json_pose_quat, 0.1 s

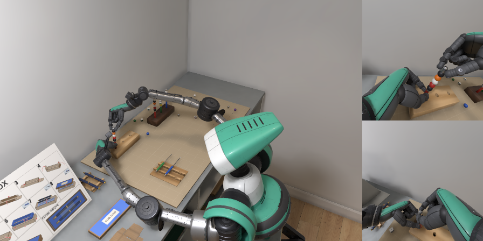R 747 -115 170, 2 58 -81, 100 -3 0, 2, tips 15 33 125, 16 58 127, 6 44 74, -10 40 66, -21 39 59. L 751 -100 76, -15 -84 -52, -98 18 0, 0, tips 16 -36 124, 17 -55 126, 7 -45 62, -10 -43 56, -22 -41 51. Base. Camera 10 905 1092, 29 -76 -58, -93 -36 1
{"right": {"position": [0.747, -0.115, 0.170], "rotation": [0.213, -0.682, -0.664, -0.222], "gripper": 0.002, "thumb": [0.015, 0.033, 0.125], "index": [0.016, 0.058, 0.127], "middle": [0.006, 0.044, 0.074], "ring": [-0.010, 0.040, 0.066], "little": [-0.021, 0.039, 0.059]}, "left": {"position": [0.751, -0.100, 0.076], "rotation": [0.375, 0.561, -0.669, 0.313], "gripper": 0.000, "thumb": [0.016, -0.036, 0.124], "index": [0.017, -0.055, 0.126], "middle": [0.007, -0.045, 0.062], "ring": [-0.010, -0.043, 0.056], "little": [-0.022, -0.041, 0.051]}, "base": [0.000, 0.000, 0.000]}

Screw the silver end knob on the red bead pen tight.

{"right": {"position": [0.748, -0.114, 0.171], "rotation": [0.209, -0.693, -0.652, -0.226], "gripper": 0.000, "thumb": [0.016, 0.039, 0.123], "index": [0.017, 0.051, 0.124], "middle": [0.006, 0.044, 0.072], "ring": [-0.010, 0.040, 0.065]}, "left": {"thumb": [0.018, -0.047, 0.121], "index": [0.019, -0.042, 0.121], "ring": [-0.010, -0.042, 0.056], "little": [-0.021, -0.041, 0.051]}}
